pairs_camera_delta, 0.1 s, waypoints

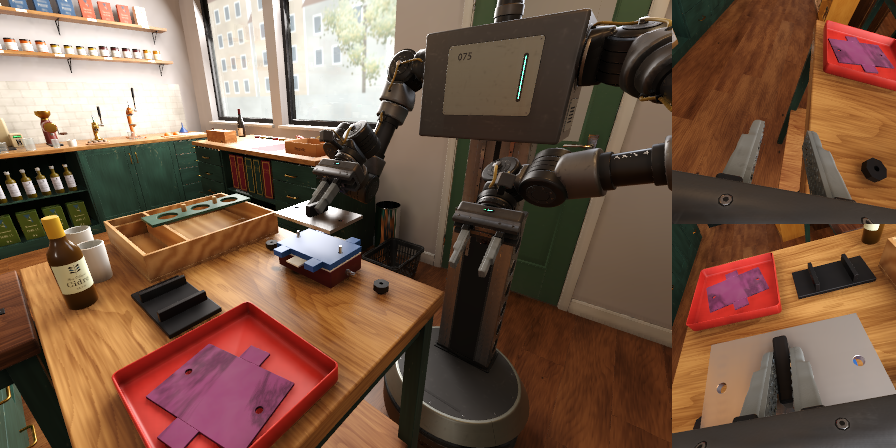R -43 -40 677, -52 79 -34, -76 -23 61, 14. L 232 70 534, -53 75 -39, -76 -23 60, 38. Camera 382, -2 -92 -38

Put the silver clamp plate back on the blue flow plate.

R: position x=+3 y=+17 z=+8 rotation rx=-0.1 ry=-0.2 rz=-0.1 grip=-14 | L: position x=+2 y=+0 z=-1 rotation rx=+0.5 ry=-0.1 rz=+0.3
